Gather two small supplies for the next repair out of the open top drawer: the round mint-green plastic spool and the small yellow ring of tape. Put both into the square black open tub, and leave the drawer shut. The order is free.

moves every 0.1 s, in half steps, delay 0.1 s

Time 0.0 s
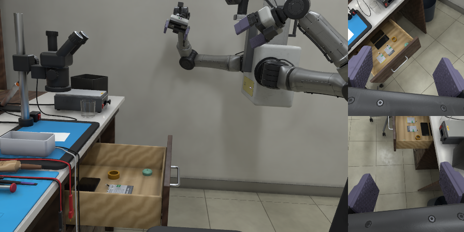C516 R500506645487557418403475497094e523543730 L557504515428555543568541561094e649535485

hold
B504500500
B515500500
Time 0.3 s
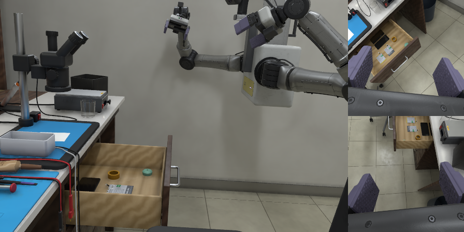C516 R500506645487557418403475497094e523543730 L557504515428555543568541561094e649535485

B529500500
B543500499
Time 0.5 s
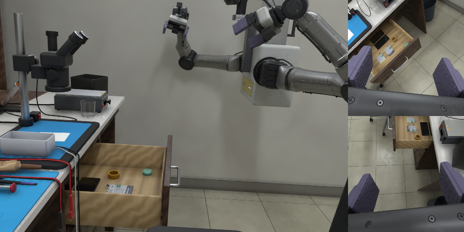C516 R495506645488557418403475497094e517543730 L553504515428555542568541561094e643535485

B553499499
B559499499
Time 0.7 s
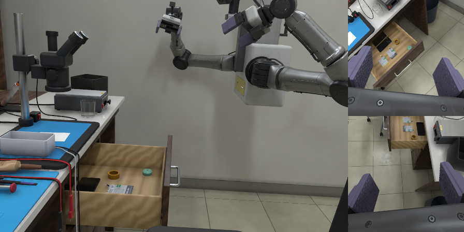C516 R487506645487556418403475498094e512543730 L544504515428555543568541561094e638535485

B561500499
B558500499
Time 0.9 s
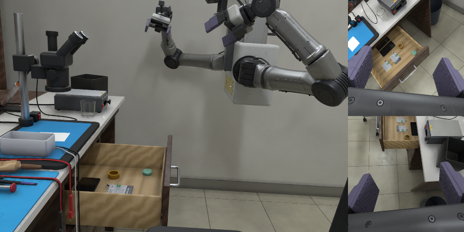C516 R470506645487557419403475498094e493543731 L527504515428555543568541561094e618535485

B552500500
B542500500
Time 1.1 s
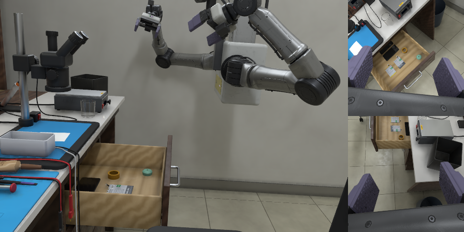C516 R460505645487556418403475498094e487543731 L517504515428555543568541561094e612535485

B530500500
B515500500
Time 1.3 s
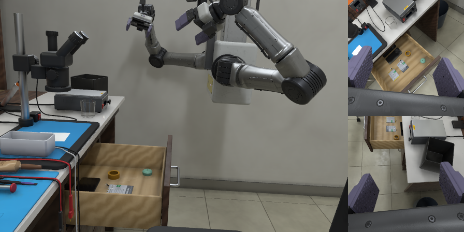C516 R451505645487556418403474498094e477543731 L508504515428555543568542561094e602535485

hold
hold
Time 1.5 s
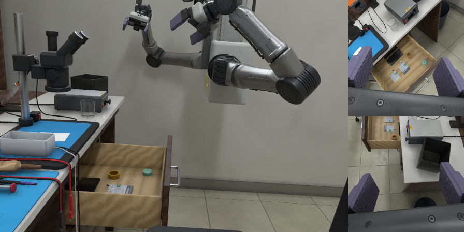C516 R449505645487556418403475498094e473543731 L506504515428555543568541561094e598535485

hold
hold
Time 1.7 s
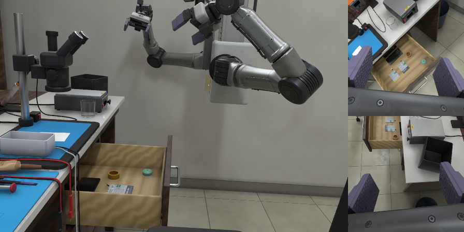C516 R451506645487557418403475498094e473543731 L508504515428555543568541561094e598535485

hold
hold
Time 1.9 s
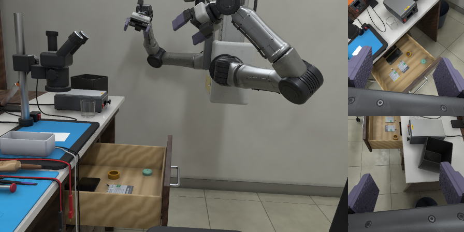C516 R450505645487556418403475498094e473543731 L507504515428555543568541561094e598535485

hold
L500504500500500500472
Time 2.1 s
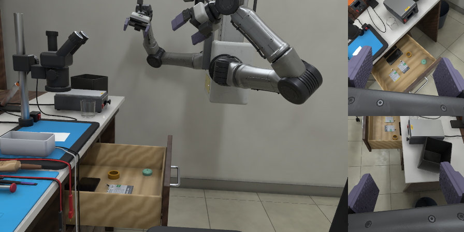C516 R450506645487556418403475498094e473543731 L507504515428555543568541561094e598535485

L493518501498500499500
L484536502493500497500
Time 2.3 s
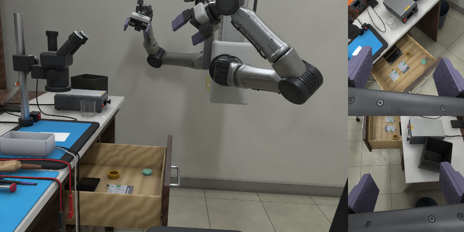C516 R450506645487556418403475498094e473543731 L506505515428555542568542561090e599535485

L472554503481502489500
L464564501470504484500
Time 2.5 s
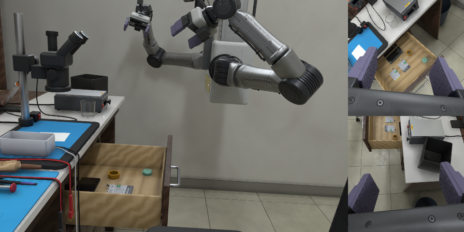C516 R450506645487557419403475498094e473543731 L503511516430560539570543558072e598534485

L463560499464508482500
L467552496461508480500
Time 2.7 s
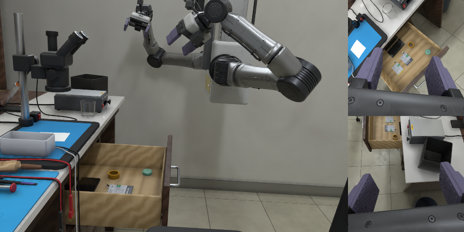C516 R450506645487557419403475498094e473543731 L499518515436569533574545550066e594532484

L469546497459510479500
L470544498461512480500
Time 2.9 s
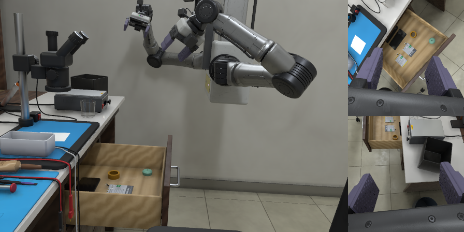C516 R450506645487556418403475498094e473543731 L497522515441576526578546543066e592530483

L470544498463514481500
L469544497463516481500
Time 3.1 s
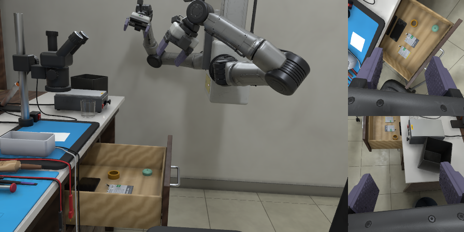C516 R450506645487556419403475498094e473543731 L494526515448584517583546532066e586528480

L467544496463516479500
L466546498463518479500
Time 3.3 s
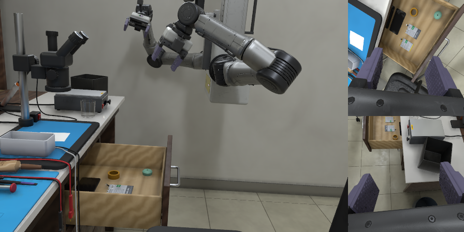C516 R450506645487557419403475498094e473543731 L490531514455589508588543521066e578527478

L463552499465520480500
L461556498468524479500
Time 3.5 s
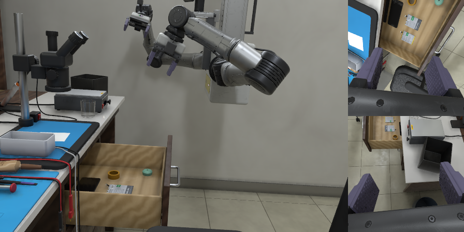C516 R450506645487557419403475498094e473543731 L485538514464593496593536506066e565529476

L458568501471530482500
L454578504475536487500
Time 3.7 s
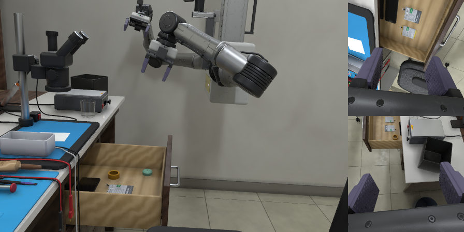C516 R450506645487557419403475498094e473543731 L481545514470595490595530492066e557532475

L454586505482540492500
L455592506485542493500
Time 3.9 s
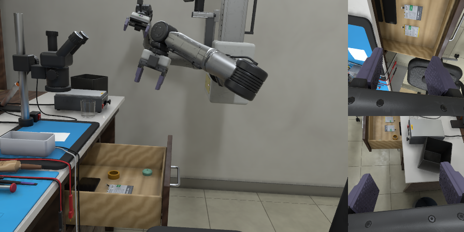C516 R450506645487557419403475498094e473543731 L477552514472595487595526480066e554533475

L462594507486542496500
L465596510488544497500
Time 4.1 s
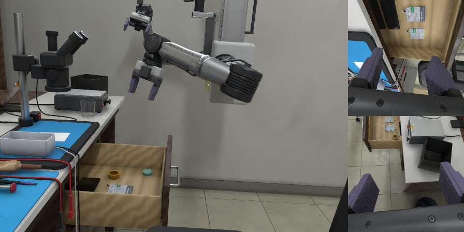C516 R450506645487557419403475498094e473543731 L471564515472595487589521460066e550537475

L469598510488544497500
L474600510490544498500
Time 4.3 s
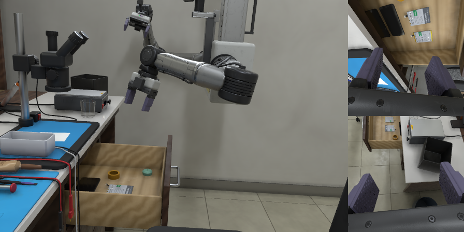C516 R450506645487557419403475498094e473543731 L468575516471595487582518445066e548539475

L477602512493544501500
L479600512494544504500
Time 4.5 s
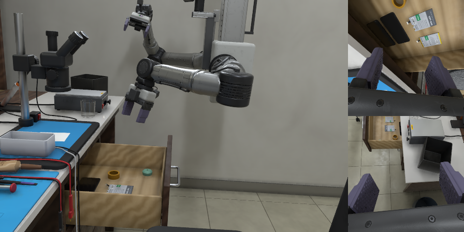C516 R450506645487557419403475498094e473543731 L466583517470595488574516435066e547540475

L481600513490544502500
L482600511487542501500
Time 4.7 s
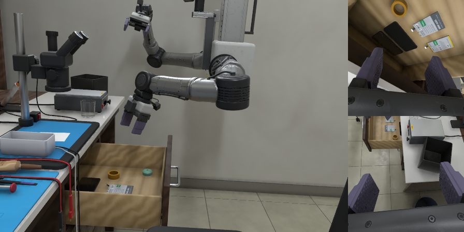C516 R450506645487557419403475498094e473543731 L463594519467594491562515423066e546543475

L482602511486540498500
L482604510485536495500e466548511
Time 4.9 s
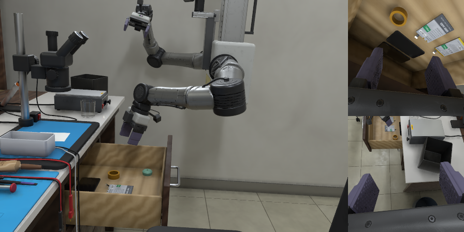C516 R450506645487557419403475498094e473543731 L461608520466594491546508412066e541550476

L483600508487526494500e466548513
L485592504491516496500
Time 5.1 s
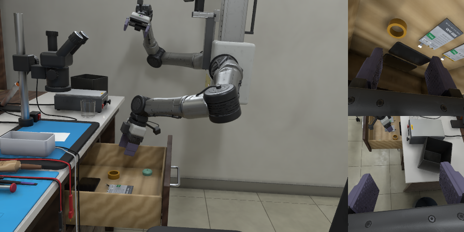C516 R450506645487557419403475498094e473543731 L459619521467594490537503407066e537555478

L488572501495506498500
L492550499
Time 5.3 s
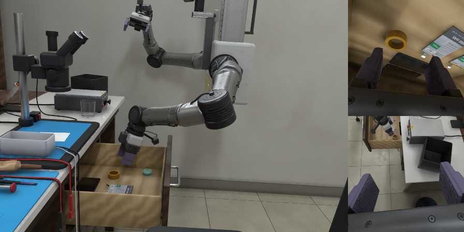C516 R450506645487557419403475498094e473543731 L458628522468594489534500406066e535560479

L495524498
hold
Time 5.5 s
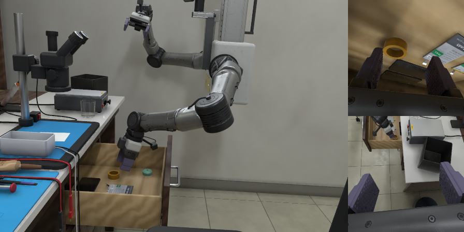C516 R450506645487557419403475498094e473543731 L457631521468594488534500406066e534561480

hold
hold
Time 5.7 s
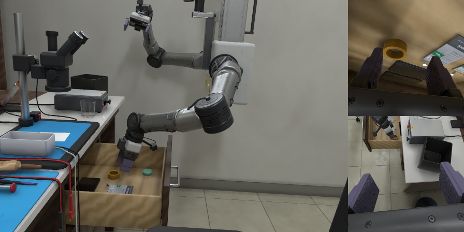C516 R450506645487556418403475498094e473543731 L457631521468594488534500406066e534561480

L486500502
L471504506
L458512510
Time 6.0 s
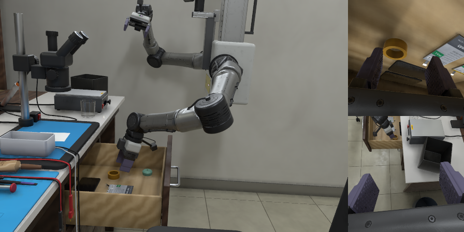C516 R450506645487556418403475498094e473543731 L456631521468594488534500406066e533562480

L456522509
L468530503
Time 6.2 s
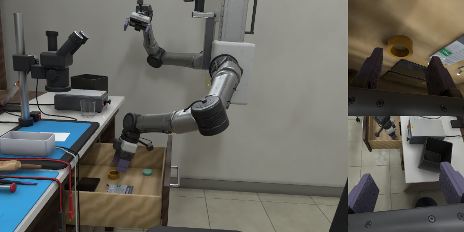C516 R450506645487557419403475498094e473543731 L450632523468594489534500406066e529567483

L485536500
L495534496
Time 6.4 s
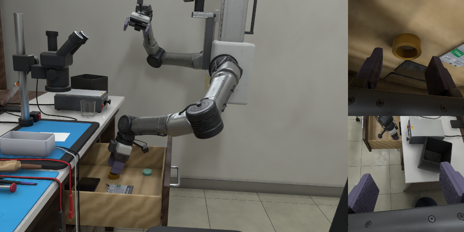C516 R450506645487557419403475498094e473543731 L447636523468594489534500406066e527569484

L496528498
L496514498
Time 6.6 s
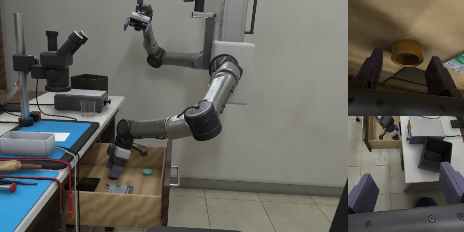C516 R450506645487557419403475498094e473543731 L447640522468594488534500406066e526571485

hold
hold
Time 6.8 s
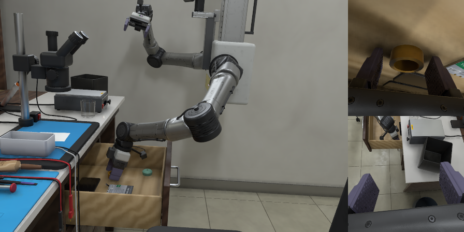C516 R450506645487557419403475498094e473543731 L447641522468594488534500406066e526571485

hold
L502500501499500502468
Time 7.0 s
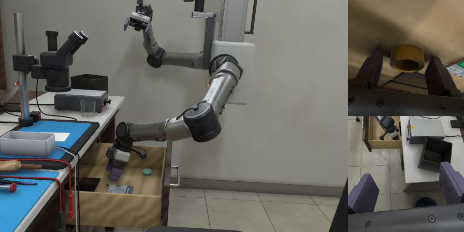C516 R450506645487556418403475498094e473543731 L446641522468594488534500406066e526571485

hold
L500500500
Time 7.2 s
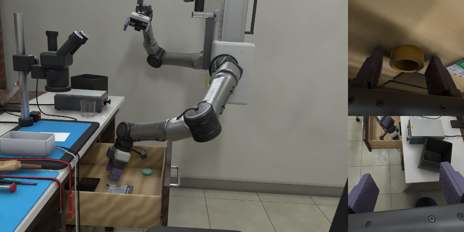C516 R450506645487556418403475498094e473543731 L447641522467594488534500406066e527571485

hold
hold
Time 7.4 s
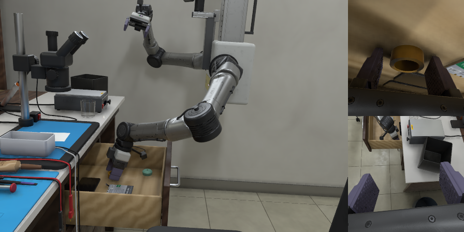C516 R450506645487556419403475498094e473543731 L447641522467594488534500406061e527571485

hold
hold
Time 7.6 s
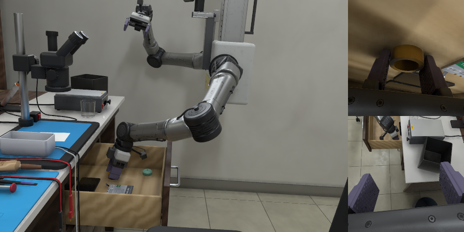C516 R450506645487556418403475498094e473543731 L447641522467594488534500406046e527571485

hold
L502496501
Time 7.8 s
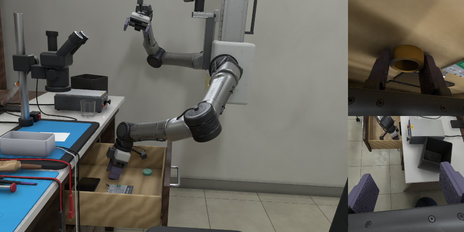C516 R450506645487556419403475498094e473543731 L447641522467594488534500406046e527571485

L504480502
L508458501
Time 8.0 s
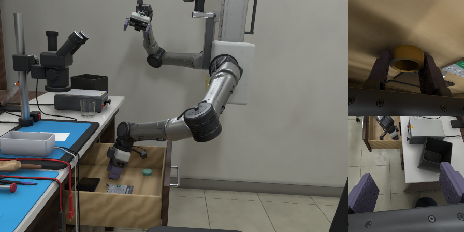C516 R450506645487557419403475498094e473543731 L447639523467594488534500406046e527570485

L518432495
L526418492501500498500
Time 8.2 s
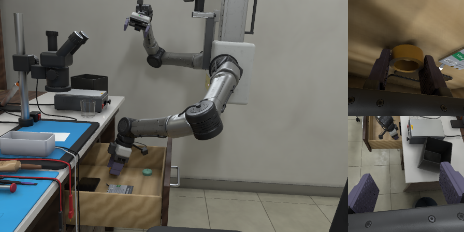C516 R450506645487556419403475498094e473543731 L449632522467594488534500406046e529566483

L524428491501498498500
L517450492
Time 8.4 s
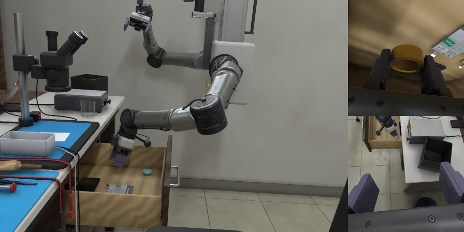C516 R450506645487556418403475498094e473543731 L452624521468594488535500406046e531561481

L508474497
hold
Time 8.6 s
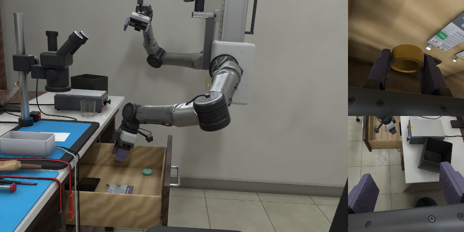C516 R450506645487556418403475498094e473543731 L453621521468594488535500406046e533559480

hold
hold
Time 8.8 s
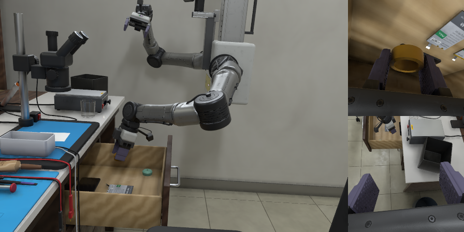C516 R450506645487556419403475498094e473543731 L453621521468594488535500406046e533559480

L508480497501498498500
L514456493503494499500
L522430490503490499500
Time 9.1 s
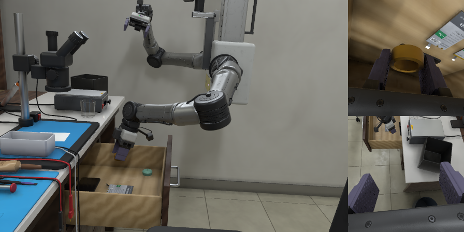C516 R450506645487557419403475498094e473543731 L453619521468594488536500407046e533559480

L528410486503486497500
L528396491503482497500
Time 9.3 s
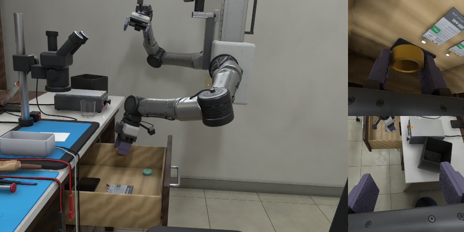C516 R450506645487556418403475498094e473543731 L455612520469594488539501408046e536555478

L523390497504480500500
L511390509504480500500
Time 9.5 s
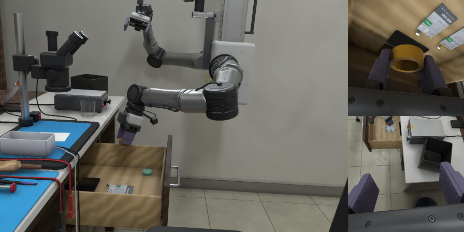C516 R450506645487556418403475498094e473543731 L459601519470595487545502411046e539550477

L496392523506480501500
L478396538507480503500
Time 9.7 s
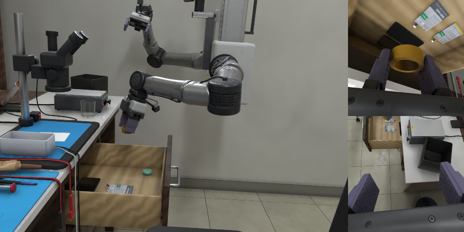C516 R450506645487556418403475498094e473543731 L460589519471595487551504414046e539547476

L467404549509482504500e425514521
L456414559512482503500e407514530
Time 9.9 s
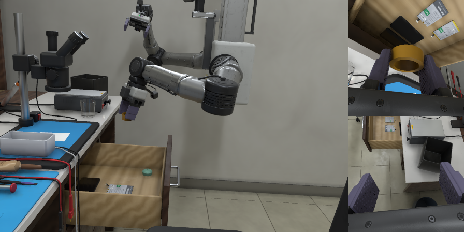C516 R450506645487556418403475498094e473543731 L458575524471595488559508420046e530548479

L448420566512482503500
L441432572511482505500e393500548
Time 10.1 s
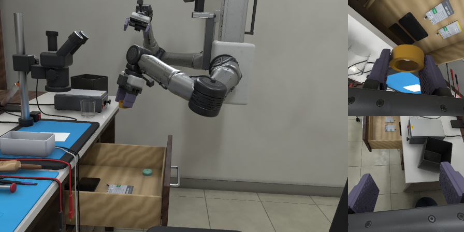C516 R450505645487556418403475498094e473543731 L453566531471595490564512424046e519550483

L435440576513482506500e401474549
L434444578513482506500e412456548
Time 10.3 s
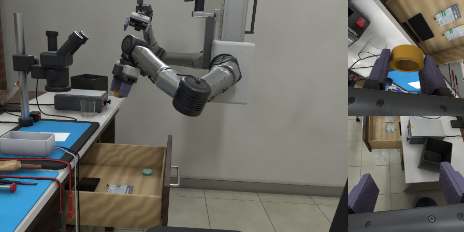C516 R450506645487557419403475498094e473543731 L446559538470595492569516429046e508548488

L434448578514482504500e420442550
Re500502500 L435454580514482504500e428444553
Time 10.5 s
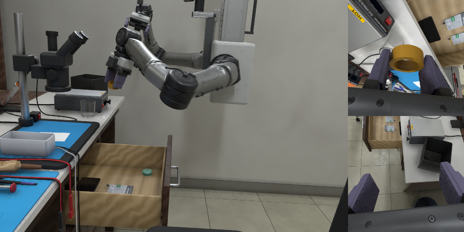C516 R450506645487557419403475498094e473543731 L439553547469595494573520435046e499542494

L435458585514482504500e431444561
L434466588514482502500e433458566
